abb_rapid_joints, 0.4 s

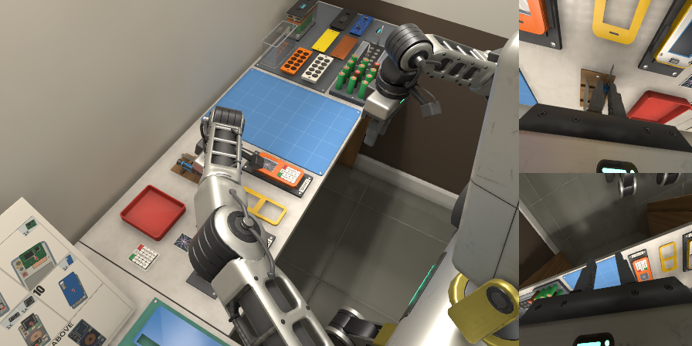R joints 88 70 -61 123 -74 113 -124, 330 -290 171, 0 0 -100, 0 100 0, 35. L joints 99 -12 -120 43 107 -69 63, 588 -45 33, 25 4 -97, -18 98 0, 10. Torso joints 303. Base. Camera 160 307 759, 38 -48 -79, -76 -65 3
T_ROB_R: MoveAbsJ [88.3,70.4,-61.0,123.2,-74.5,113.0,-124.1], vmax, fine, tool0;
T_ROB_R: g_MoveTo 34.7;
T_ROB_L: MoveAbsJ [99.4,-11.7,-120.2,43.0,107.0,-68.8,63.1], vmax, fine, tool0;
T_ROB_L: g_MoveTo 10.1;
Set_torso [303.1];
Set_base [0.0,0.0,0.0];

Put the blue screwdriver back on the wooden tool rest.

T_ROB_L: MoveAbsJ [98.4,-11.9,-120.3,42.6,106.4,-68.2,63.1], vmax, fine, tool0;
T_ROB_L: g_MoveTo 26.1;
Set_base [-0.1,0.0,0.0];
